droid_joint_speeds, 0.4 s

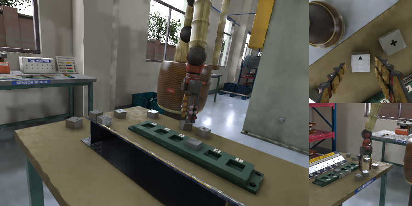R joints -29 27 43 92 1 17 68, 459 238 915, -1 0 -100, 64 77 -1, 67. Torso joints 413. Base. Camera 1219 521 1176, -82 -51 -26, -55 83 10

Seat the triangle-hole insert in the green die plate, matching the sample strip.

[0.00, 0.09, 0.03, -0.06, 0.00, -0.08, 0.02, 0.74, 0.000, 0.000, 0.000, 0.000]
